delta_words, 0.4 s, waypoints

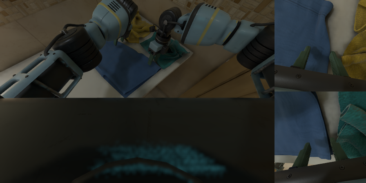R 93 436 363, -18 97 -16, 71 24 66, 49. L -120 434 519, -37 92 16, 66 14 74, 50. Base. Head 0 69. Camera 1257, 0 93 36, 100 0 0

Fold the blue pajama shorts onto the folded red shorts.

R up 2 tipaway 0 L up 2 tipaway 0 B500500500 E500500
